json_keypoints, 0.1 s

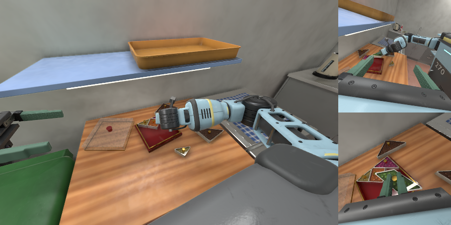R 563 -207 120, 68 -26 -69, -37 -93 -2, 13. L 427 149 343, 5 -97 -22, -100 -6 5, 110. Base. Camera 153 -34 542, 70 -31 -65, -40 -92 0
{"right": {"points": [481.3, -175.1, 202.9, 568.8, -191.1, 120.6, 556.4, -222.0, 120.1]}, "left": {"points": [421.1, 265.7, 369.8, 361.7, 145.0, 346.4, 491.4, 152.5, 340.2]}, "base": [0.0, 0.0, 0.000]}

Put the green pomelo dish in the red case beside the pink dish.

{"right": {"points": [502.1, -178.0, 199.8, 583.5, -211.3, 117.5, 573.5, -228.8, 117.1]}, "left": {"points": [421.1, 265.7, 369.8, 361.7, 145.1, 346.5, 491.3, 152.5, 340.2]}, "base": [0.1, 0.0, 0.000]}
